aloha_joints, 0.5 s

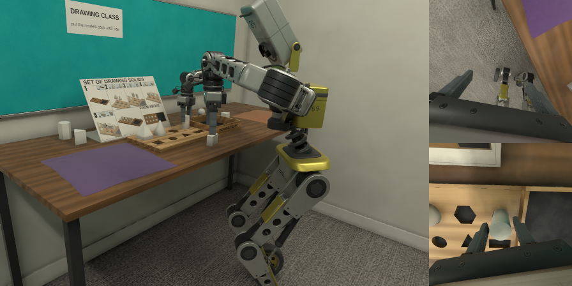R joints 114 71 -119 105 96 -81 62, 413 -362 72, 1 1 -100, -50 -87 -1, 50. L joints 112 59 -92 124 109 -98 66, 342 215 186, 0 0 -100, 0 -100 0, 110. Torso joints 331. Base. Camera 444 1176 437, -12 -95 -31, -99 10 5
[1.963, 1.027, -1.608, 2.159, 1.908, -1.705, 1.152, 1.00, 1.987, 1.236, -2.085, 1.837, 1.669, -1.411, 1.083, 0.46, 0.331, 0.000, 0.000, 0.000]

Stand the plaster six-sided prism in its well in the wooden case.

[1.964, 1.027, -1.608, 2.158, 1.908, -1.706, 1.152, 1.00, 2.075, 1.235, -1.996, 1.818, 1.741, -1.575, 1.075, 0.64, 0.331, 0.000, 0.000, 0.000]
